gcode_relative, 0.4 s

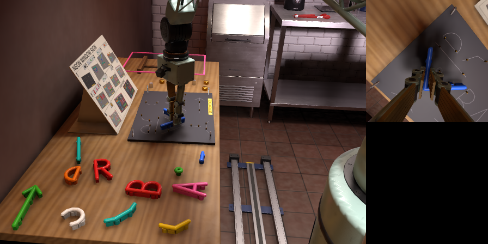R 871 -179 58, 0 0 -100, 100 1 0, 10. Base. Camera -88 520 694, 70 -53 -48, -60 -80 2

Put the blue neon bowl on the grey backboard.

G91 G1 X0.0 Y0.1 Z-7.2 A0.0 B0.0 C0.0 S0.0
